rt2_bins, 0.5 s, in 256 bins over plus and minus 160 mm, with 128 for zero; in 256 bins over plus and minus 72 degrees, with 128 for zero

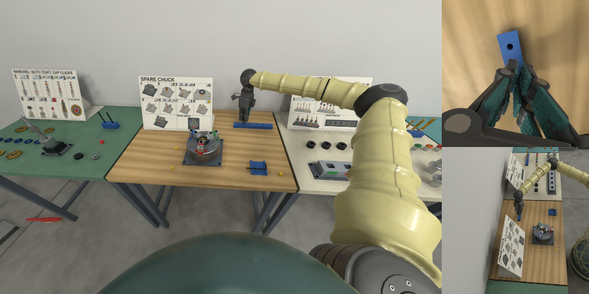R 814 -347 925, 1 0 -100, 67 -75 1, 6. Base. Head -15 45. Camera 129 -22 1427, 68 -18 -71, -26 -97 0

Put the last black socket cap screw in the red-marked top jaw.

0 99 167 168 128 128 137 255 128 128 128 128 128
